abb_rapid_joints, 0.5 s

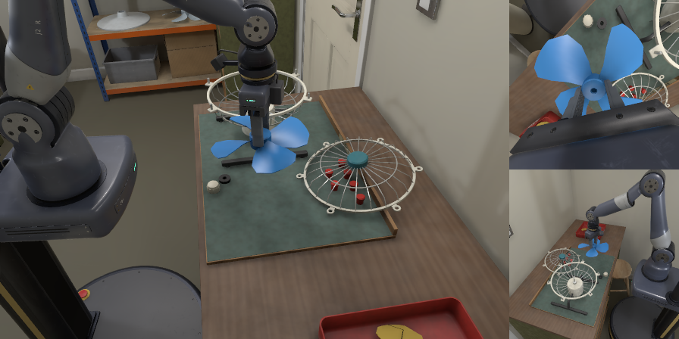R joints -1 28 92 0 60 16, 481 10 1028, 1 0 -100, 26 97 0, 40. Torso joints 553. Base. Camera 474 -633 1465, -1 77 -64, 100 -2 -4
MoveAbsJ [-1.1,27.6,92.2,0.2,59.7,16.2], vmax, fine, tool0;
g_MoveTo 40.0;
Set_torso [552.6];
Set_base [0.0,0.0,0.0];

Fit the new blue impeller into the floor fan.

MoveAbsJ [-13.0,27.0,88.0,0.2,64.6,28.1], vmax, fine, tool0;
g_MoveTo 30.3;
